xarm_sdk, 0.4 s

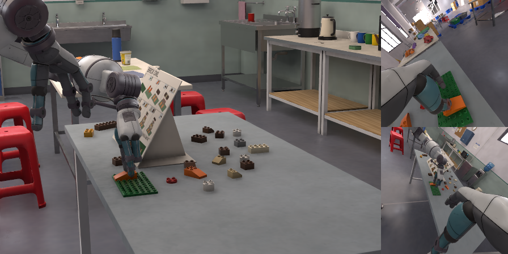R 382 -538 296, 1 0 -100, 66 75 1, 119, tips 21 -14 152, 30 130 154, 6 130 155. L 594 -127 47, 1 -6 -100, -3 100 -6, 20, tips 22 -30 153, 23 -87 155, 9 -54 92. Base. Camera 296 -1836 554, 26 94 -22, 96 -28 -2
right.set_servo_cartesian([382.0, -538.1, 295.7, 179.7, 0.5, 138.4])
right.set_gripper_position(850)
right.move_thumb(21.3, -13.6, 151.9)
right.move_index(29.9, 129.6, 153.6)
right.move_middle(5.8, 130.3, 154.5)
left.set_servo_cartesian([593.7, -127.4, 47.2, -176.7, 0.3, -178.2])
left.set_gripper_position(140)
left.move_thumb(21.9, -30.3, 152.6)
left.move_index(22.6, -86.8, 154.7)
left.move_middle(8.7, -53.8, 92.4)
base.move(0.0, 0.0, 0.0)

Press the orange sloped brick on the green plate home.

right.set_servo_cartesian([385.5, -539.2, 294.2, 179.8, 0.3, 138.4])
right.move_thumb(21.2, -13.5, 151.9)
right.move_index(30.0, 129.5, 153.6)
right.move_middle(5.7, 130.2, 154.5)
left.set_servo_cartesian([594.7, -127.0, 23.7, -175.9, 0.1, -178.3])
left.set_gripper_position(158)
left.move_thumb(21.2, -28.2, 153.0)
left.move_index(21.8, -87.0, 154.6)
left.move_middle(8.7, -53.9, 92.6)
base.move(0.1, 0.1, 0.0)
